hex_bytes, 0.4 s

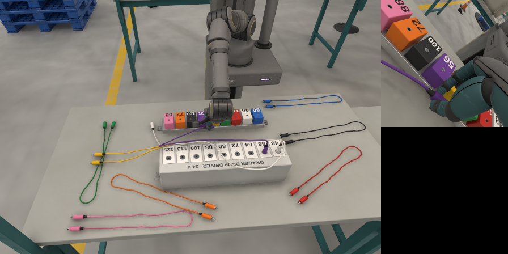R 62 679 657, 2 100 3, -13 -3 99, 2, tips 13 30 104, 15 51 105, 5 38 53. Base. Camera 748, -1 72 69, 100 1 0

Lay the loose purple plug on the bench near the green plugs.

A9993B7B47F983646EFFF800800800800800800800800800800800800
